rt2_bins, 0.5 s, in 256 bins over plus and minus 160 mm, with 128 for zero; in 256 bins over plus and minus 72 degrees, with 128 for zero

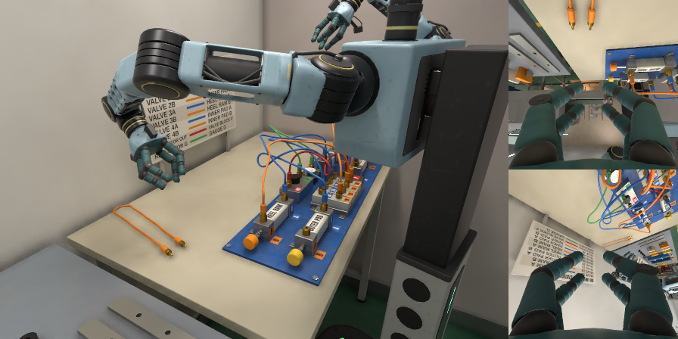R 398 -229 462, 32 56 -77, -87 50 0, 26, tips 19 -21 131, 19 21 131, -19 21 131, -19 -21 131. L 383 383 187, -73 -9 -68, 13 -99 0, 26, tips 19 21 131, 19 -21 131, -19 -21 131, -19 21 131. Base. Camera -228 712 495, 65 -64 -40, -71 -71 -2

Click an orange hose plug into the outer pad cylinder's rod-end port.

0 128 128 128 128 128 128 195 128 128 128 128 128 128 128 128 128 128 128 128 129 130 69 127 133 122 195 128 128 128 128 128 128 128 128 128 128 128 128 128 128 128
